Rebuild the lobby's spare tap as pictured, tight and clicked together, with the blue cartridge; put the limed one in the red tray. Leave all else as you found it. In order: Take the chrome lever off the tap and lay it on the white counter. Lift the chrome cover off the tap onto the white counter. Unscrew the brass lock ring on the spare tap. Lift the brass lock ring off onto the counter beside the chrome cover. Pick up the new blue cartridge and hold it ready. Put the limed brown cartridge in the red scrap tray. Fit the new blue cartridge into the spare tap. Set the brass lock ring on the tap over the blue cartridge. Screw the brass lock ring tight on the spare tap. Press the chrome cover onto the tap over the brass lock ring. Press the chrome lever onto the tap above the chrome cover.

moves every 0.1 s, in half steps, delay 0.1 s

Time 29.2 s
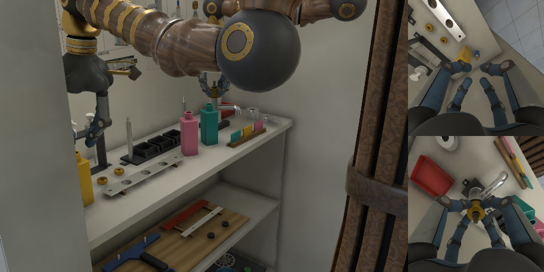C521 R511590591500600500446500416034t500473677i527500678m500527678r473500678e610514558 L435576446487599498587511451035t500527679i527500679m500473679r473500679e521520378

R503496500500442500500
R503496500500480500500
hold
Rt500527484i459498472m500459472r543501471
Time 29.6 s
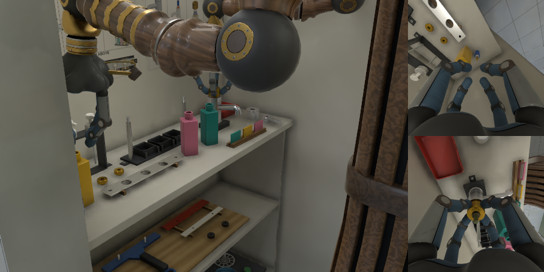C521 R511590591500600500488500401034t500473677i527500678m500527678r473500678e612510565 L435576447487599498587511451035t500527679i527500679m500473679r473500679e521520378

Rt500520489i469499481m500468481r533501481
R503496500500502500500t500507497i488500495m500488495r512500495
R502496501500504500500t500499500i500501500m500501500r500499500
R502498501501508498500i501500500r499500500
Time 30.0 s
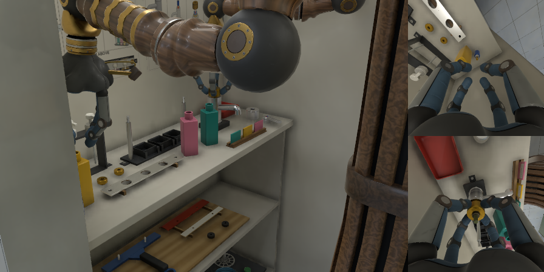C521 R511589591499600500487500401036t500472678i528500679m500528679r472500679e612510565 L435576447487599498587511451035t500527679i527500679m500473679r473500679e521520378

R503498500501510498500t500499499i501500499m500501499r499500499
R501498498500516500500t500498499i501500499m500501499r499500499
R501498498500526500500t500494500i506500499m500506499r494499499
R503498497500542500500t500493501i507500500m499507500r492499500
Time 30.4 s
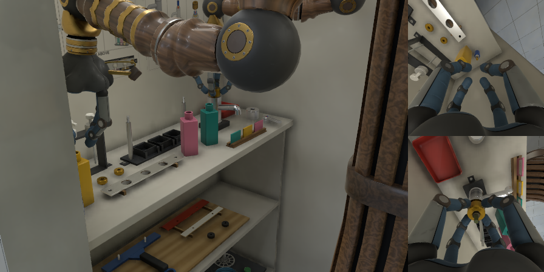C521 R511589591500600500477500403042t500469677i531501678m501531678r470501679e611510564 L435576447487599498587511451035t500527679i527500679m500473679r473500679e521520378

R503500497500560500500t500496501r494499500e491514474
R503500497502578501500m500502501
R503498500502592501500i500500501
R501498498500598500500
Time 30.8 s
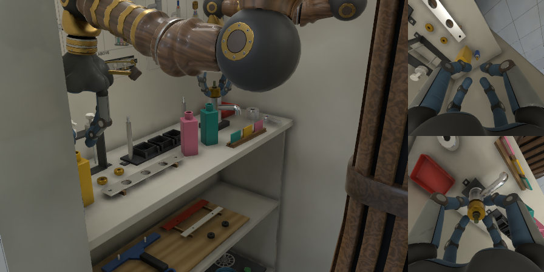C521 R511589592500600500440500420054t500464678i537501678m500537679r463500679e610514557 L435576447487599498587511451035t500527679i527500679m500473679r473500679e521520378

R501500498501598498500t500499501
R501500498501598498500e481512470
R503498497500598500500
R503498500500598500500
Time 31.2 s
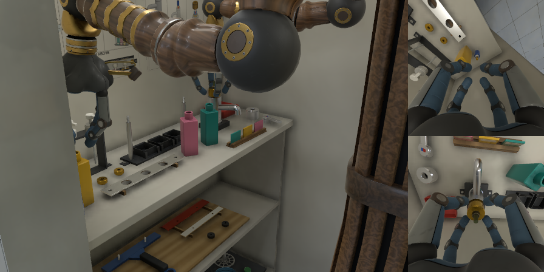C521 R511589591500600500400500492054t500463679i536501679m500537679r463500679e605518547 L435576446487599498587511451035t500527679i527500679m500473679r473500679e521520378

R503500497500598500500
R503500500502598501500e487504484
R503498500503598500500
R503498500500598500500
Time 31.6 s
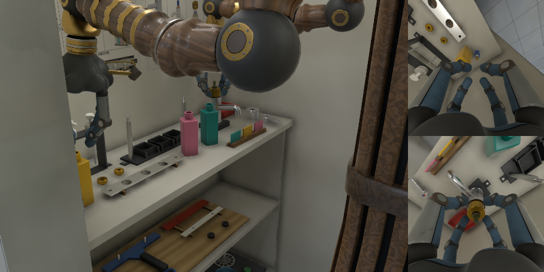C521 R511590591500600500416500554054t500463679i536501679m500537679r463500679e603520541 L435576447487599498587511451035t500527679i527500679m500473679r473500679e521520378

R501500498500598500500
R503498500500598500500
R503498500500598500500
R501498498502598501500
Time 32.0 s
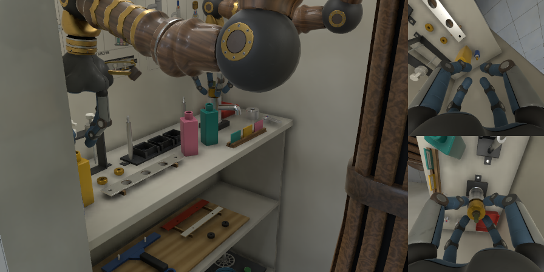C521 R511589591500600499485501599054t500463679i536501679m500537679r463500679e600521537 L435576447487599498587511451035t500527679i527500679m500473679r473500679e521520378

R501500498502598501500e495500496
R503498500500598500500
R504498501500598500500
R501500498500598500500
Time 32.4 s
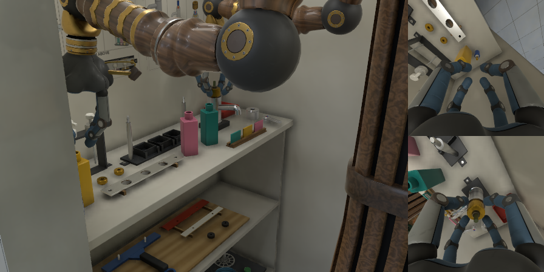C521 R511589591500600499556500583054t500463679i536501679m500537679r463500679e599521535 L435576446487599498587511451035t500527679i527500679m500473679r473500679e521520378

R501500498500592500500
R503498500502556501500
R503498500502518501500
R503498500500502500500
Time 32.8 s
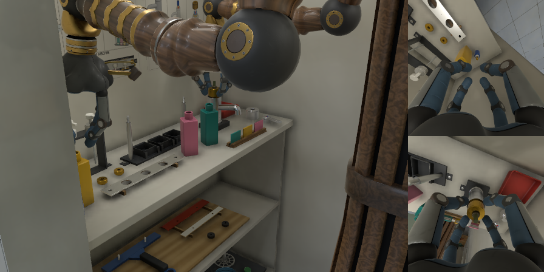C521 R511589591500600500590500543054t500463679i536501679m500537679r463500679e597522533 L435576447487599498587511451035t500527679i527500679m500473679r473500679e521520378

hold
Rt500503500i497499500m500497500r502500500
R501500498500498500500t500505500i494499500m500495500r504500500
R501500498500496500500t500506500m500494500
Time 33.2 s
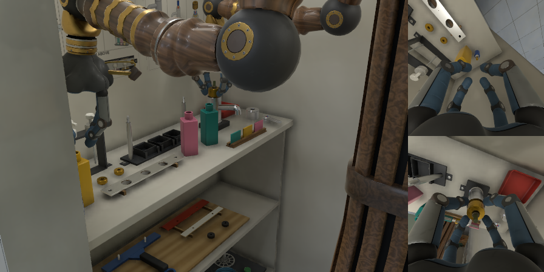C521 R511589591500600499590500543051t500465679i535500679m500535679r464500679e597522533 L435576447487599498587511451035t500527679i527500679m500473679r473500679e521520378

R503498500500494500500t500506500i494500500m500494500r504500501
R503498500500494500500t500505500i494500500m500494500r504500501
R503498500500494500500i494500500m500494500r505500500
R504500498500490500500t500500499i499500499m500499499r507500499
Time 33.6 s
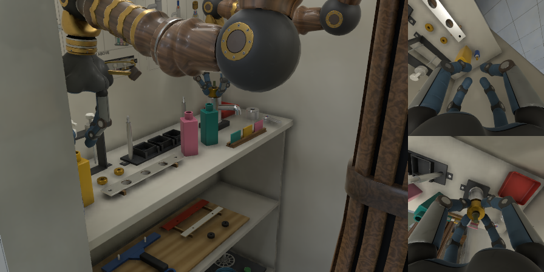C521 R511589591500600499589500546040t500470680i530500680m500530679r468500680e597522533 L435576446487599498587511451035t500527679i527500679m500473679r473500679e521520378

R504500498500482500500r503500499
R504500498500470500500t500515493i479500490m500480490r518501491
R503498500500452500500t500525487i465500480m500467481r530501482
R503498500500432500500t500526486i462500477m500465479r532501480
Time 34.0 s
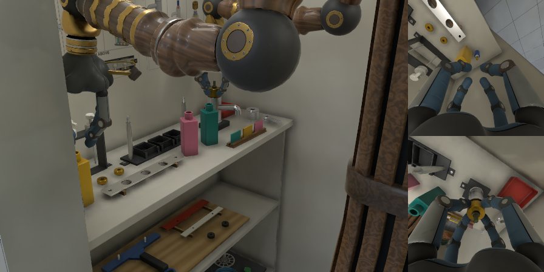C521 R511589591500600500579500562036t500471679i528500679m500527678r472499678e598522533 L435576446487599498587511451035t500527679i527500679m500473679r473500679e521520378

R503498500500416500500t500528484i460499474m501462476r536501477e507496516
R503496500500406500500t500530482i456499470m501458472r540500473
R503496500500402500500t500533479i453499466m501454467r543500469
R503496500500400500500
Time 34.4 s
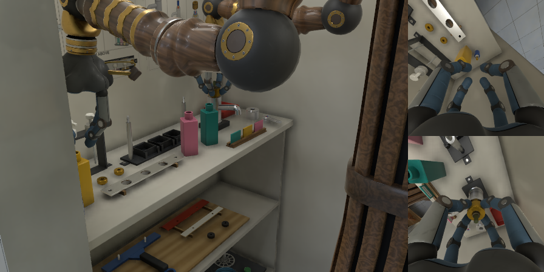C521 R511590591500600500525500597035t500473678i527500679m500527678r473500678e599522535 L435576446487599498587511451035t500527679i527500679m500473679r473500679e521520378

R503496500500398500500m501455468e507494522
R503496500500400500500
R503496500498400499500
R503496500498400499500
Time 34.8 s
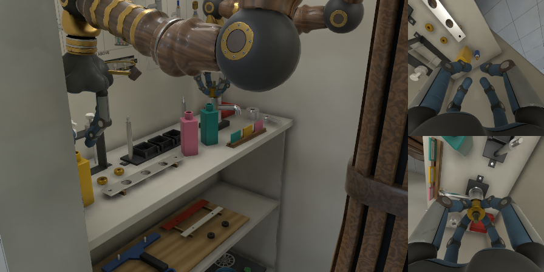C521 R511590591500600500451500587035t500473678i527500679m500527678r473500678e601521538 L435576446487599498587511451035t500527679i527500679m500473679r473500679e521520378

R503496500500400500500e509494526
R503496500500400500500
R504496498500400500500
R503496500500400500500e513488534
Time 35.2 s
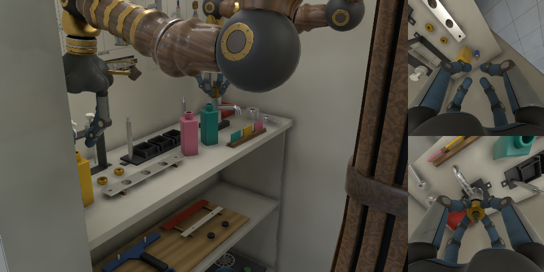C521 R511589591500600500404500530035t500473678i527500679m500527678r473500678e603520542 L435576447487599498587511451035t500527679i527500679m500473679r473500679e521520378

R503496500500400500500
R503496500500400500500
R503496500500400500500e515482544
R503496500500400500500
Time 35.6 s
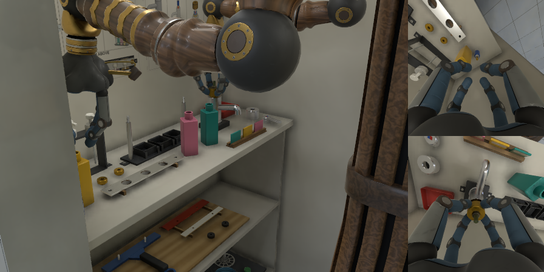C521 R511589591500600500410500456035t500473678i527500679m500527678r473500678e606518549 L435576447487599498587511451035t500527679i527500679m500473679r473500679e521520378

R503496500500400500500
R503496500500400500500e514470557
R504496498500400500500
R504496498500408500500
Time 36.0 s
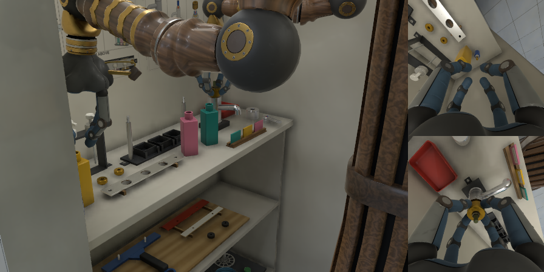C521 R511589591500600500466500406035t500473678i527500679m500527678r473500678e610513559 L435576447487599498587511451035t500527679i527500679m500473679r473500679e521520378

R503496500500442500500
hold
hold
hold
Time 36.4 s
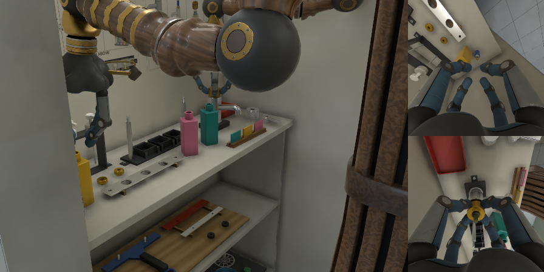C521 R511589591500600500501500400035t500473678i527501679m500527678r473500678e612508567 L435576447487599498587511451035t500527679i527500679m500473679r473500679e521520378

Rt500517491i474499486m502475487r524500487
R503498500500506500500t500501500i499500500m500499500r501500500
R504498498500508500500t500499500i501500500m500501500r499500500
R504498498500510500500t500499500m500501500r499500500
R503500500500518500500t500499499i501500499m500501499r499500499
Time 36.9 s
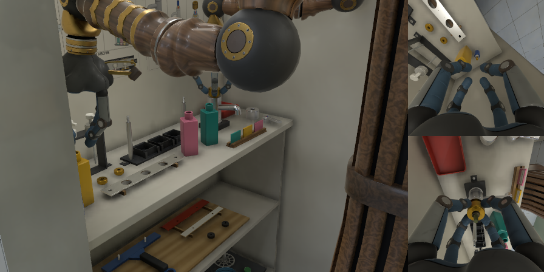C521 R511589591500600500499500400039t500471679i529500680m500529679r470500679e612509566 L435576446487599498587511451035t500527679i527500679m500473679r473500679e521520378

R501500498500528500500t500498499i502500499m500502499r499499499
R501498498502544501500t500492500i508500500m500507500r494499500
R501498498502560501500t500494500r493499500
R501498498500582500500r495500500
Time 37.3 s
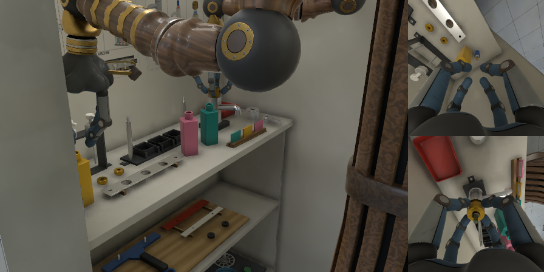C521 R511589591500600500477500403045t500467678i531500679m500532678r467500678e611511562 L435576447487599498587511451035t500527679i527500679m500473679r473500679e521520378

R501498498500600500500t500499500r499500500
R501500498500606500500e478520455
R501500498501608498500
R503498500501606498500
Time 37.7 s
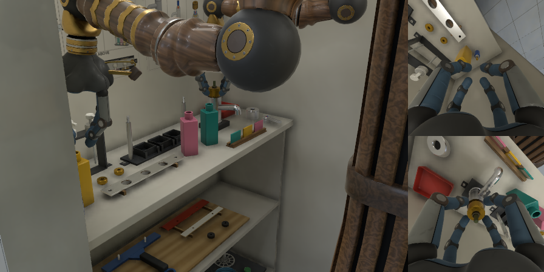C521 R511589591500600499420499441054t500463678i537500679m500537679r463500679e608516552 L435576447487599498587511451035t500527679i527500679m500473679r473500679e521520378

R503500500502604501500
R503500500502602501500e484510476
R501498498501602498500
R501498498500602500500
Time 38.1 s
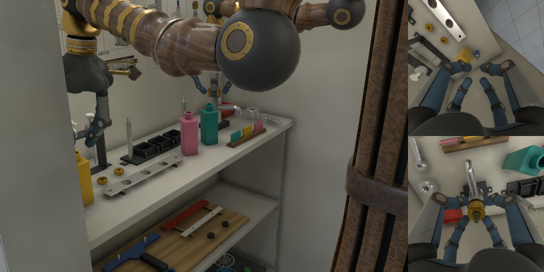C521 R511589591500600500401500516054t500463678i537500679m500537679r463500679e604519544 L435576447487599498587511451035t500527679i527500679m500473679r473500679e521520378

R501498498500602500500
R503498500500602500500
R503500500501600498500e491502492
R503500500502598501500
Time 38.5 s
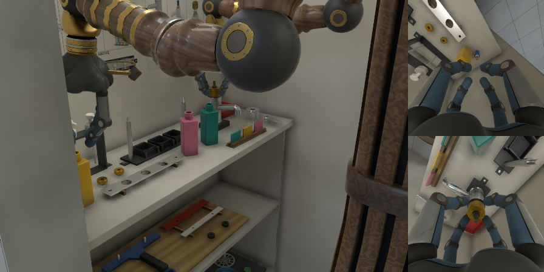C521 R511589591500600499441501581054t500463678i537500679m500537679r463500679e601521539 L435576447487599498587511451035t500527679i527500679m500473679r473500679e521520378

R502498501502598501500
R501498498500598500500
R503498500500598500500
R503498500500596500500
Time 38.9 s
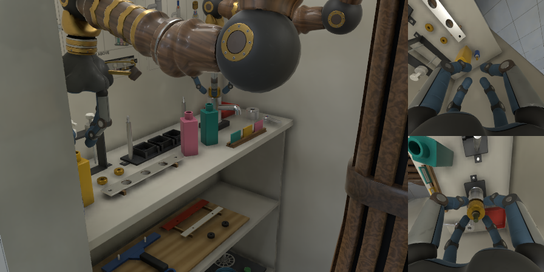C521 R511589591500600500503500600054t500463678i537500679m500537679r463500679e599522536 L435576446487599498587511451035t500527679i527500679m500473679r473500679e521520378

R503498500502596501500e495498496
R503500500502594501500
R503500500500562500500
R503500497500522500500
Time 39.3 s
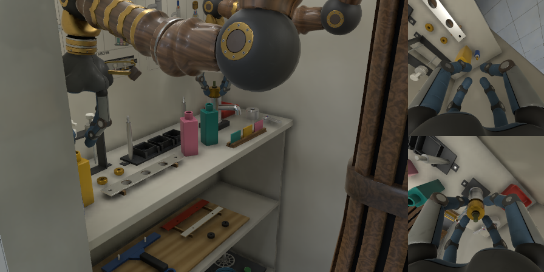C521 R511589592500600500575500566054t500463678i537500679m500537679r463500679e598522534 L435576447487599498587511451035t500527679i527500679m500473679r473500679e521520378

R503498500
hold
hold
hold
R503498500500498500500t500504500i494500500m500495500r504500500
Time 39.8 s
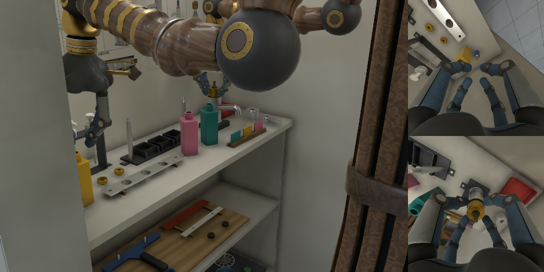C521 R511589591500600500581500558054t500463678i537500679m500537679r463500679e598522534 L435576446487599498587511451035t500527679i527500679m500473679r473500679e521520378

R503498500500496500500
R503500500500494500500t500504500i494500500m500495500r505500500
R501500498500494500500t500504500i494500499m500494499r505500500
R501498498500494500500t500504500i494500500m500495500r505500500
